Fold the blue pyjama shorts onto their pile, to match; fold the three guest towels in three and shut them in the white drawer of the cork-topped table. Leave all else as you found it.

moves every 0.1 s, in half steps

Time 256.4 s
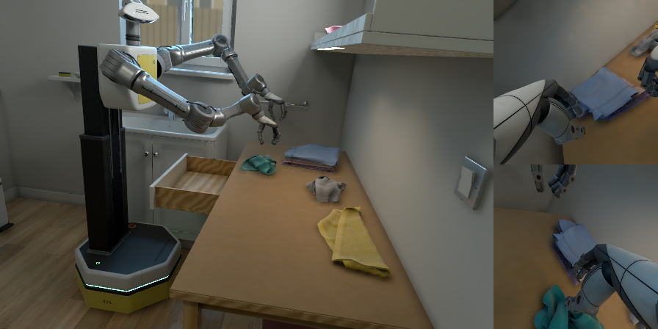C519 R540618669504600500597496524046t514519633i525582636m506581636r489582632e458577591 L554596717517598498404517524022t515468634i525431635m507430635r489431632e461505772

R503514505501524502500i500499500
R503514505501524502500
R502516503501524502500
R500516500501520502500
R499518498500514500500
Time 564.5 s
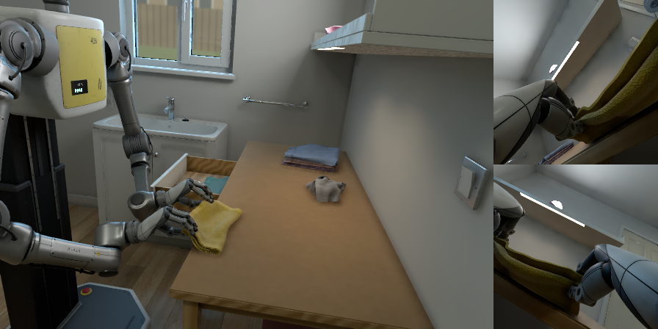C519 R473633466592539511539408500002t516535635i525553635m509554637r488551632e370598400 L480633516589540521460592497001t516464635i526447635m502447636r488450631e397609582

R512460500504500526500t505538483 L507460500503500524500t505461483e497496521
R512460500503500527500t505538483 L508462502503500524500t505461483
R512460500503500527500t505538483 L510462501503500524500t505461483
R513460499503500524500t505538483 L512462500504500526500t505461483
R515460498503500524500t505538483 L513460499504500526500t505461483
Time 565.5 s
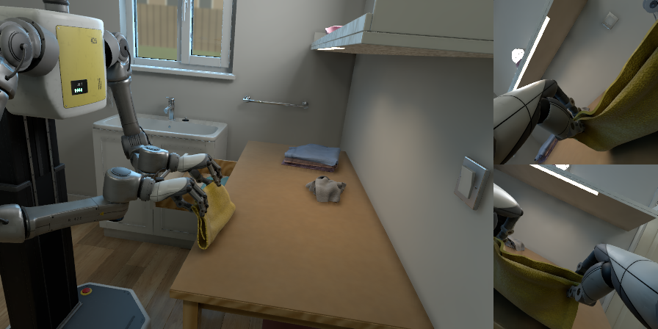C519 R479615465564575516576435495002t516535635i525552635m509554637r488551632e367596396 L486615516563574525424565502001t516464635i526447635m502447636r488450631e396609581

R512466500502502525500t505539483 L512466500503498527500t505461482e526500470
R512468500503502527500t505539483 L510466501504500526500t505461482e541494475
R510466501503500527500t505539483 L512466500504500526500t505461482e554490480
R510470501503500527500t505539483 L509468499503500524500t505461482e549490476
R507474500502500522500t505539483 L506474499503500520500t505461482e534494472
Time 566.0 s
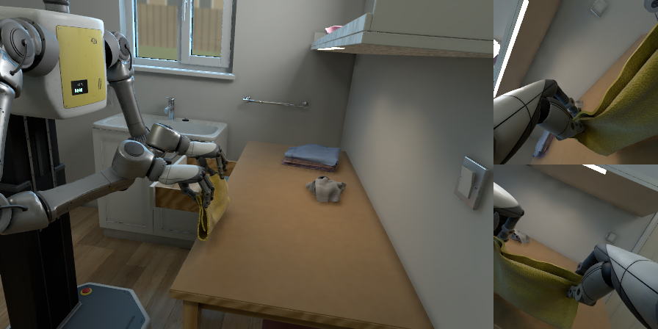C519 R482608465546587518589454494002t516534635i525552635m509554636r488551632e381590390 L489608515545585527411546504001t516464635i526447635m502447636r488450631e406608575

R503480501501500516500t505539483 L503480501502500515500t505461482e520496476
R500488500501500509500t505539483 L501488502501500509500t505461482
Rt505539483 Lt505461482
Rt505539483 Lt505461483
Rt505539483 Lt505461483
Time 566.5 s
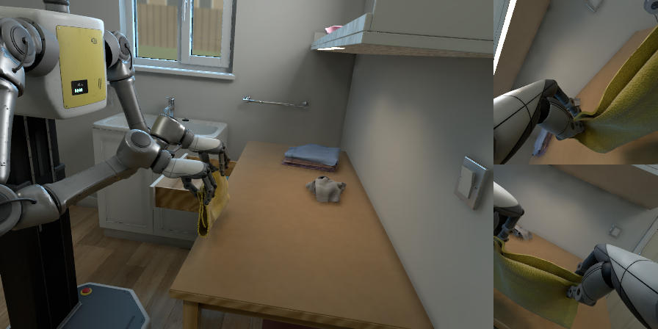C519 R482606465539590519592462494002t516534635i525552635m509554636r488551632e386587389 L489605515538588528408539504001t516464635i526447635m502447636r488450631e408607572

Rt505539483 Lt505461482
Rt505539483 Lt505461482
Rt505539483 Lt505461482
Rt505539483 Lt505461482
Rt505539483 Lt505461482
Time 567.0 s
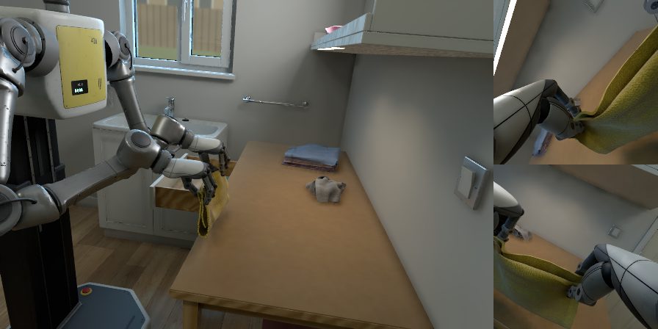C519 R482606465539590519592461493002t516534635i525552635m509554636r488551632e386587389 L489606515539588528408539504001t516464635i526447635m502447636r488450631e408607572

Rt505539483 Lt505461482
Rt505539483 Lt505461482
Rt505539483 Lt505461482
Rt505539483 Lt505461482
Rt505539483 Lt505461482
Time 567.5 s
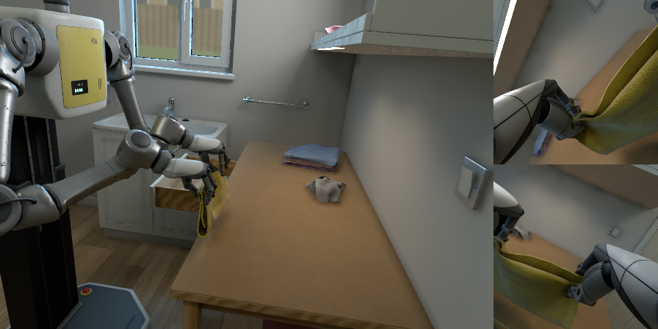C519 R482606465539590519592461493002t516534635i525552635m509554636r488551632e386587389 L489606515539588528408539504001t516464635i526447635m502447636r488450631e408607572

Rt505539483 Lt505461482
Rt505539483 Lt505461482
Rt505539483 Lt505461482
Rt505539483 Lt505461482
Rt505539483 Lt505461482 B500501500
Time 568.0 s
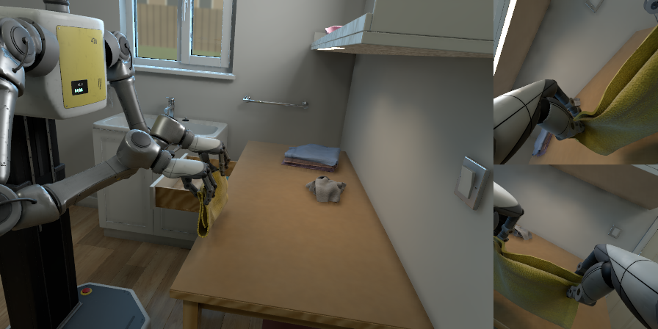C519 R482606465539590519592461493002t516534635i525552635m509554636r488551632e386587389 L489606515539588528408539504001t516464635i526447635m502447636r488450631e408607572

Rt505539483 Lt505461482 B499506500
Rt505539483 Lt505461482 B497514500
Rt505539483 Lt505461482 B494523500
Rt505539483 Lt505461482 B492531500
Rt505539483 Lt505461482 B491539500
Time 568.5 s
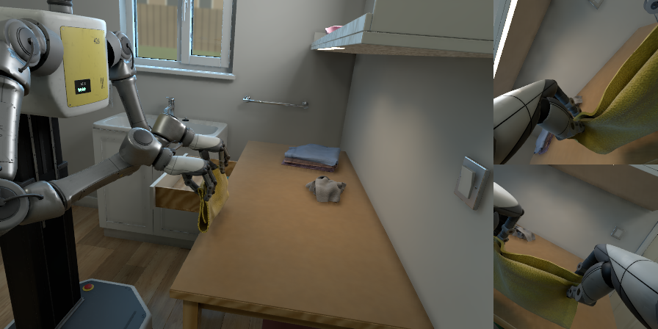C519 R481606473539590519592461493002t516534635i525552635m509554636r488551632e385588397 L488606523538588528408539504001t516464635i526447635m502447636r488450631e407607581

Rt505539483 Lt505461482 B490546500
Rt505539483 Lt505461482 B488552500
Rt505539483 Lt505461482 B487558501
Rt505539483 Lt505461482 B486563501
Rt505539483 Lt505461482 B485567500
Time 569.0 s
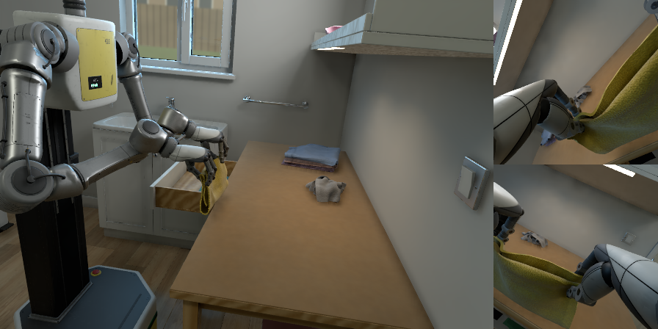C519 R479606501539590519592461494002t516534635i525552635m509554636r488551632e383587425 L486606551538588528408539504001t516464635i526447635m502447636r488450631e405607608

Rt505539483 Lt505461482 B483570500
Rt505539483 Lt505461482 B483572500
Rt505539483 Lt505461482 B483573501
Rt505539483 Lt505461482 B483574501
Rt505539483 Lt505461482 B483573501
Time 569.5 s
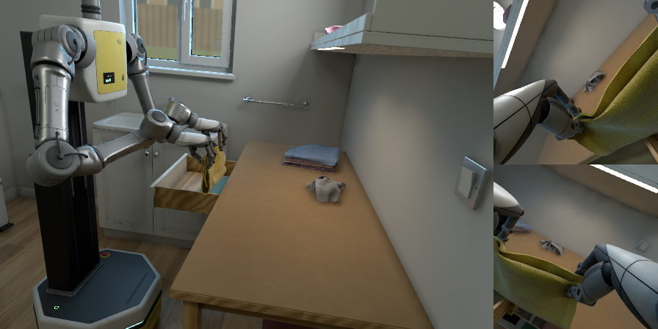C519 R476606539539590519592461494002t516534635i525552635m509554636r488551632e380587463 L482606589538588528408539504001t516464635i526447635m502447636r488450631e401607646

Rt505539483 Lt505461482 B483572500
Rt505539483 Lt505461482 B484569500
Rt505539483 Lt505461482 B485566500
Rt505539483 Lt505461482 B486561500
Rt505539483 Lt505461482 B487555500
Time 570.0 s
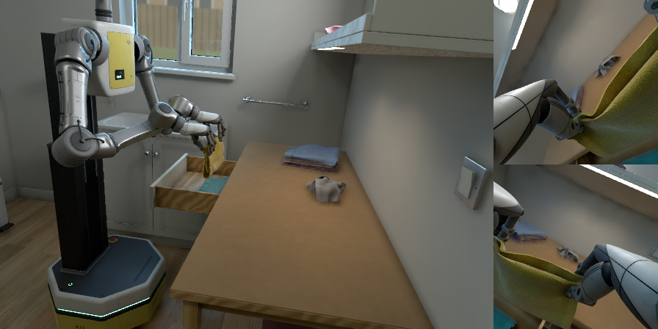C519 R472606575539590519592461494002t516534635i525552635m509554636r488551632e377587498 L479606625538588528408539504001t516464635i526447635m502447636r488450631e398607681

Rt505539483 Lt505461482 B489550500
Rt505539483 Lt505461482 B490543500
Rt505539483 Lt505461482 B492536500
Rt505539483 Lt505461482 B493528501
Rt505539483 Lt505461482 B496520501
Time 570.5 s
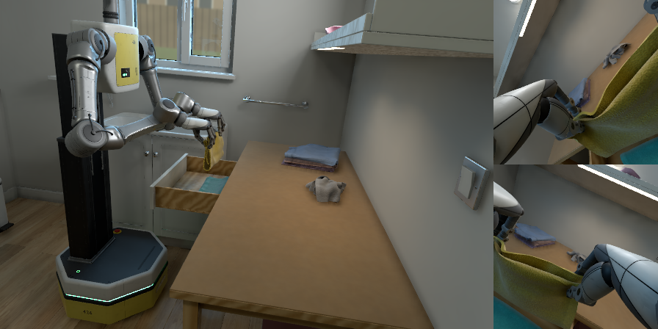C519 R471606597539590519592461494002t516534635i525552635m509554636r488551632e375587520 L477606647538588528408539504001t516464635i526447635m502447636r488450631e396607703

R498498497t505539483 Lt505461482 B497512500
Rt505539483 Lt505461482
Rt505539483 Lt505461482
Rt505539483 Lt505461482
Rt505539483 Lt505461482
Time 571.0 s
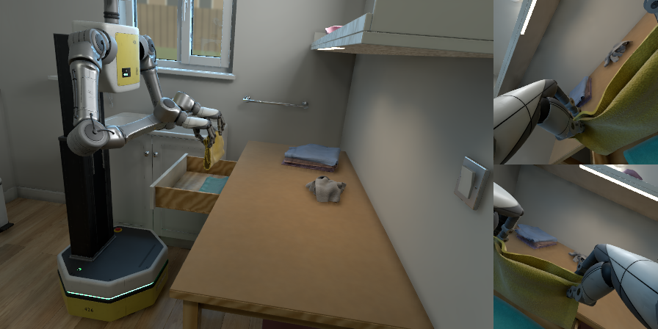C519 R470606599539590519592461494002t516534635i525552635m509554636r488551632e374587523 L477606649538588528408539504001t516464635i526447635m502447636r488450631e396607706

Rt505539483 Lt505461482
Rt505539483 Lt505461482
Rt505539483 Lt505461482
Rt505539483 Lt505461482
Rt505539483 Lt505461482
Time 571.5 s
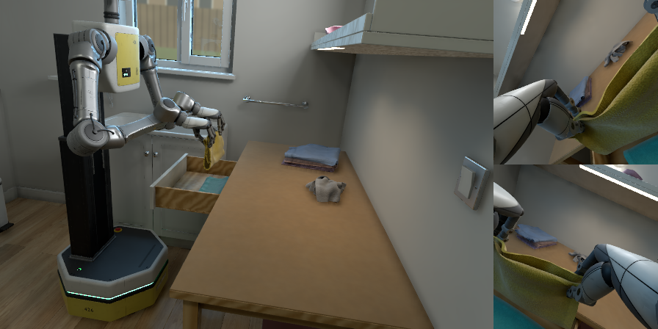C519 R470606599539590519592461494002t516534635i525552635m509554636r488551632e374587523 L477606649538588528408539504001t516464635i526447635m502447636r488450631e396607706

Rt505539483 Lt505461482
Rt505539483 Lt505461482
R492498505t505539483 L490498506t505461482
R481498512499500503500t505539483 L481498512499500503500t505461482
R469500519501500506500t505539483 L471500521501500506500t505461482
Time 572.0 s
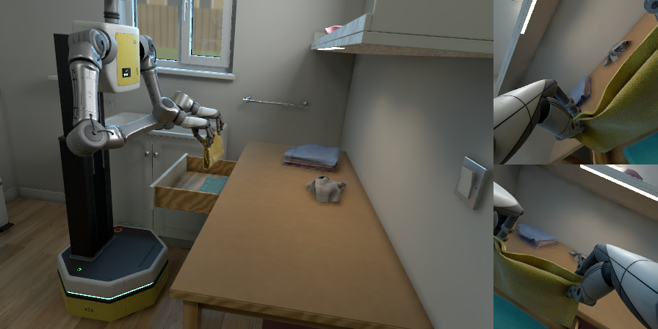C519 R468606600538591519592462494002t516534635i525552635m509554636r488551632e374588523 L475606651537588528408538504001t516464635i526447635m502447636r488450631e395608706

R461500524501500509500t505539483 L462502526501500509500t505461482
R457504525501500509500t505539483 L459504528501500509500t505461482
R457506525501500509500t505539483 L459506528501500509500t505461482
R458510524501500509500t505539483e493510511 L459510525501500509500t505461482e477504519
R460510523501500509500t505539483e495510510 L460512523501500509500t505461482
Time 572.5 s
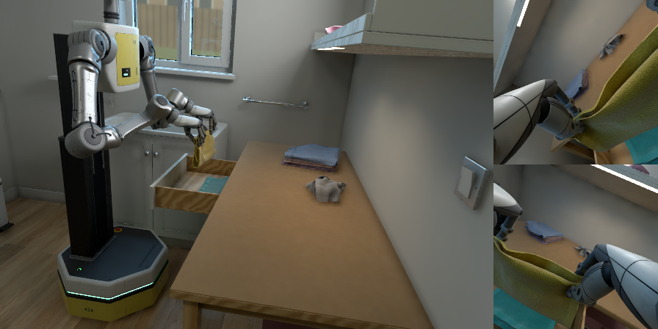C519 R457608606531593520595469493002t516534635i525552635m509553636r488551632e371591526 L464608657531591528405531504001t516464635i526447635m502447636r488450631e387609711

R461512520501500509500t505539483e491510513 L462512522504500510500t505461482
R461512520501500509500t505539483e488512515 L462512522504500510500t505461482
R461514517501500509500t505539483e487510513 L461514517501500509500t505461482
R462516514499500510500t505539483e486510511 L462516514501500509500t505461482
R464516513501500509500t505539483e485508507 L464516513501500509500t505461482
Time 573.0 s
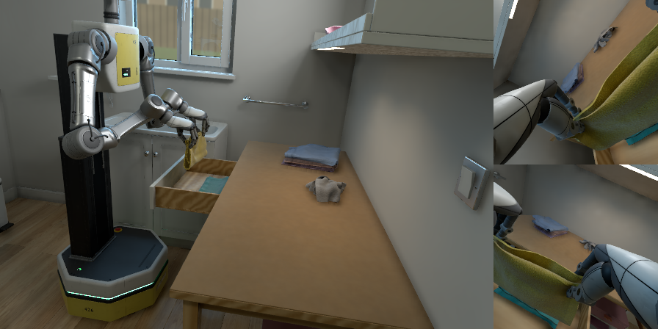C519 R448612611524595520597477493002t516534635i525552635m509553636r488551632e367594529 L455612662524592530403524505001t516464635i526447635m502447636r488450631e380610715

R464518511502500511500t505539483e484506505 L465518512502500511500t505461482
R465518508502500511500t505539483e483506503 L466520510502500511500t505461482
R467518507500500512500t505539483e483504503 L465520505502500511500t505461482
R467522507500500512500t505539483e482504502 L467522504502500511500t505461482
R467528504500500512500t505539483e481502500 L467526504501500513500t505461482
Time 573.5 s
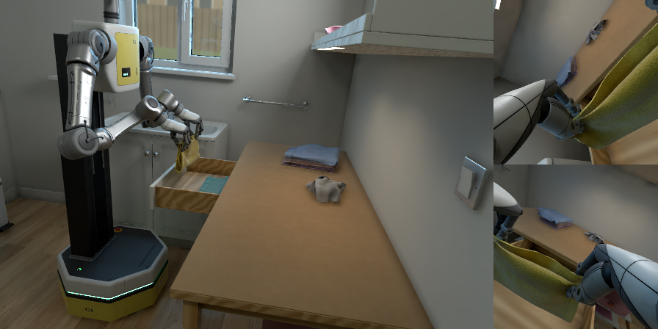C519 R439617612515596521599486493002t516534635i525552635m509553636r488551632e362595530 L446617663516594531401515506001t516464635i526447635m502447636r488450631e373610716

R467532504502500511500t505539483e480502498 L468530506501500513500t505461482
R470532505503500512500t505539483 L470532505500498512500t505461482
R470536505501500513500t505539483 L471536506502498511500t505461482
R473536505500500512500t505539483 L473538505502500511500t505461482
R477532505501500509500t505539483 L475532506502502511500t505461482
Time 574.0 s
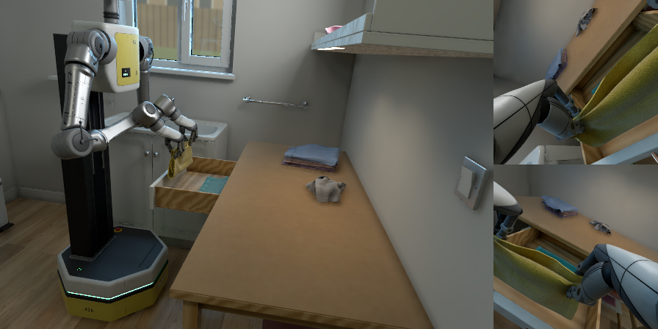C519 R431626613506597523600496493002t516534635i525552635m509553636r488551632e357596531 L438627664506594533400504505001t516464635i526447635m502447636r488450631e367610718

R482524504501500506500t505539483 L480524503500500507500t505461482
R489514502500500504500t505539483 L489514502500500504500t505461482
Rt505539483 Lt505461482
Rt505539483 Lt505461482
Rt505539483 Lt505461482
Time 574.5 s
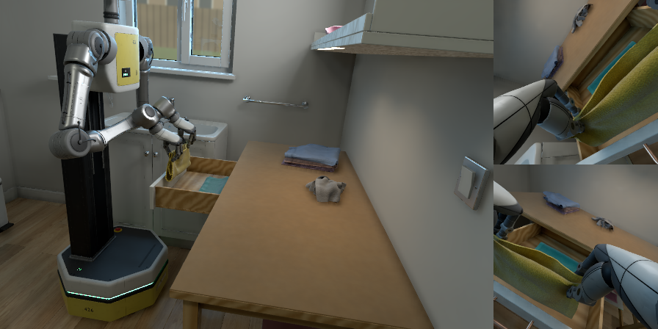C519 R430629613503597523600499493002t516534635i525552635m509553636r488551632e355596531 L437629665503594533400502505001t516464635i526447635m502447636r488450631e364610718

Rt505539483 Lt505461482
Rt505539483 Lt505461482
Rt505539483 Lt505461482
Rt505539483 Lt505461482
R498500501t505539483 L498500501t505461482
R498504501t505539483 L498504501t505461482
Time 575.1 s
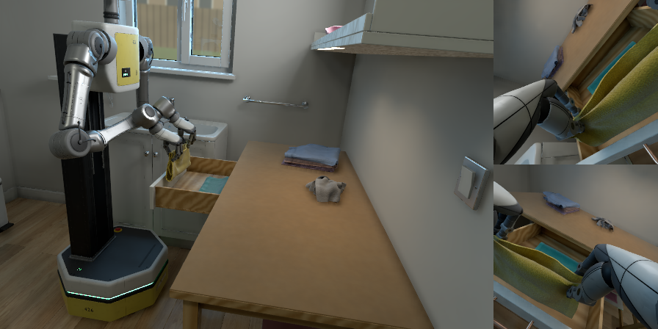C519 R430629613503597523600498493002t516534635i525552635m509553636r488551632e355596531 L437629665503594533400502505001t516464635i526447635m502447636r488450631e364610718

R498510501t505539483 L497510502t505461482
R498516501501502502500t505539483 L497516502t505461482
R496520500t505539483 L498520501498500501500t505461482
R496522500t505539483e498498497 L497522499499500503500t505461482
R498522501t505539483e500496496 L497522499t505461482
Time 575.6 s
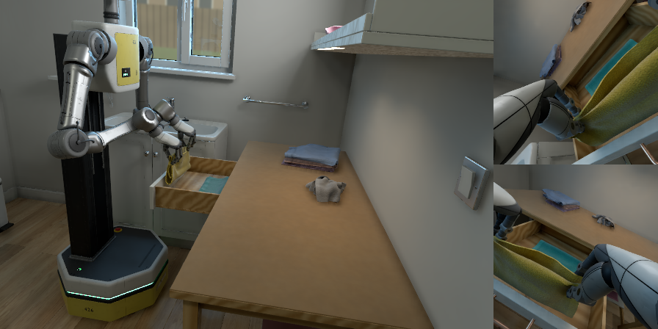C519 R429633613503597523600499492002t516534635i525552635m509553636r488551632e354597531 L437634665503594533400501505001t516464635i526447635m502447636r488450631e363610719

R500522500501500502500t505539483 L497522499t505461482
R498522501t505539483 L498522501t505461482
R498522501t505539483 L498522501499500503500t505461482e503500508
R498520501499500503500t505539483 L498520501t505461482
R498520501t505539483 L498522501t505461482
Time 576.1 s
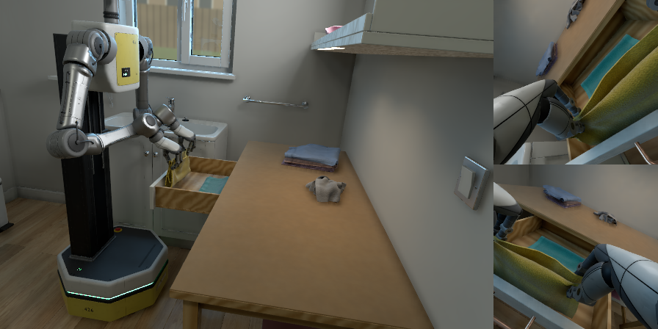C519 R429639613501597524600501492002t516534635i525552635m509553636r488551632e353596531 L436639664501594533400499505001t516464635i526447635m502447636r488450631e363609720

R500520500t505539483 L498522501t505461482
R498522501501500502500t505539483 L498522501499500503500t505461482
R498522501t505539483 L498520501500500504500t505461482
R501522502501500506500t505539483 L501522502500500507500t505461482
R503520501501500509500t505539483 L503522501501500509500t505461482
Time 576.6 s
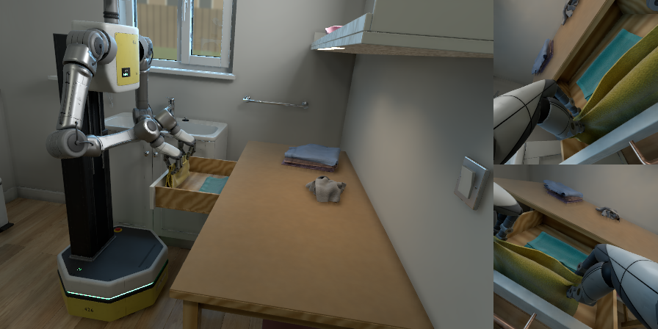C519 R429645614499597524600503492002t516534635i525552635m509553636r488551632e352597532 L436645665498594533400496505001t516464635i526447635m502447636r488450631e363609720

R504520500500500512500t505539483 L504522500501500509500t505461482
R504520500500500512500t505539483 L506520499502500511500t505461482
R506520499501500513500t505539483 L507518500501500513500t505461482
R511518498502500515500t505539483e535496495 L512516500501500516500t505461482
R515516498503500517500t505539483e542494495 L513516499502500518500t505461482
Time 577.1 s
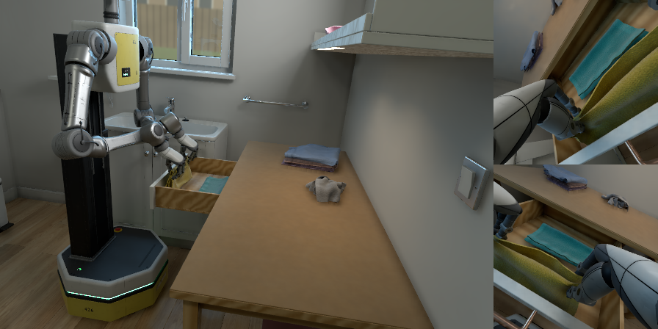C519 R431651613488596525599514493002t516534635i525552635m509553636r488551632e358597532 L438651664488593534401486505001t516464635i526447635m502447636r488450631e366610717

R518516498502500518500t505539483e543494497 L518516498502500518500t505461482
R521514499502500518500t505539483 L520516497502502518500t505461482
R521514499502500518500t505539483 L520516497503500517500t505461482
R520514497502502518500t505539483 L520514497502500515500t505461482
R518514498503502517500t505539483 L518514498501500516500t505461482
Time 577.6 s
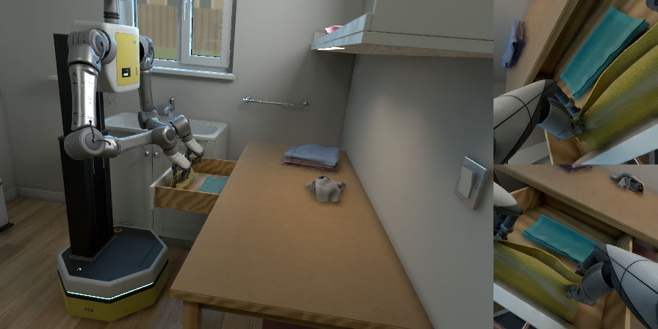C519 R436655613473592527595530493002t516534635i525551635m509553636r488551632e368596532 L443655664474589537405471504001t516464635i526447635m502447636r488450631e374611711

R518514498502500515500t505539483 L516514499501500516500t505461482
R518514498502500515500t505539483 L518514498502500515500t505461482
R518514498501500516500t505539483 L518514498502500515500t505461482
R518514498501500516500t505539483 L518516498502500515500t505461482e538496486
R518516498502500515500t505539483 L518516498501500516500t505461482
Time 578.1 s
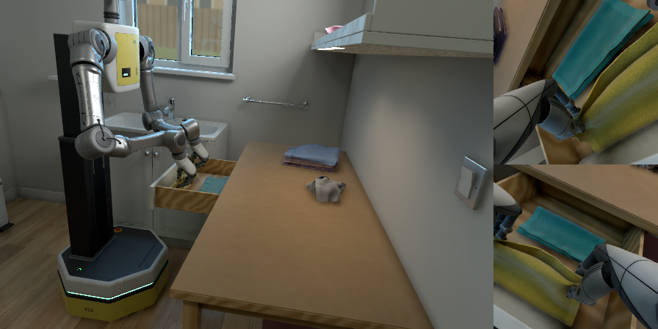C519 R440659612460587529590543493002t516534635i525551635m509553636r488551632e377594533 L447659663462584538410457504001t516464635i526447635m502447636r488450631e382610707

R517516497503500517500t505539483 L518516498501502516500t505461482
R518516498503500517500t505539483 L516516499502500518500t505461482
R515514498501500516500t505539483 L515514498502500515500t505461482
R512512500501500513500t505539483 L511512498501500513500t505461482
R507508500501500509500t505539483 L507508500501500509500t505461482
